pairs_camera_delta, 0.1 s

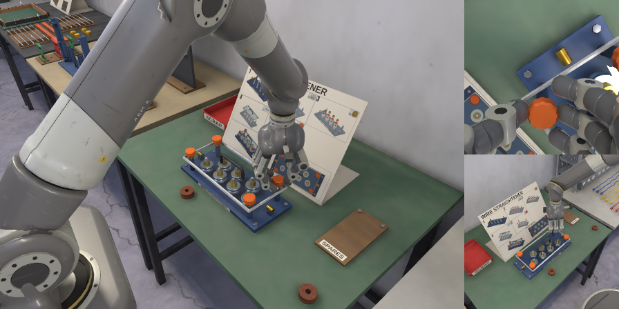R 123 62 962, 3 80 60, -100 4 -1, 27, tips 0 -25 175, 30 18 176, 0 25 177, -30 19 176. Base. Camera 725, -4 -80 -60

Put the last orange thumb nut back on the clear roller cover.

position x=-1 y=+1 z=+0 rotation rx=+0.9 ry=+22.5 rz=+16.2 grip=-15 thumb thumb_x=+0 thumb_y=+9 thumb_z=-3 index index_x=+0 index_y=+0 index_z=+0 middle middle_x=+0 middle_y=-10 middle_z=-2 ring ring_x=+0 ring_y=+0 ring_z=+0 | base forward=+0 left=+0 turn_left=+0.0
